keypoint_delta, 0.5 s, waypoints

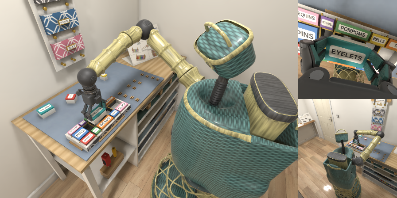R -275 661 638, 0 100 -1, 50 1 86, 98. Base. Camera 768, 2 66 75, 100 -3 0

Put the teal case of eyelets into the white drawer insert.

R501504502503499506499499495 B500500500
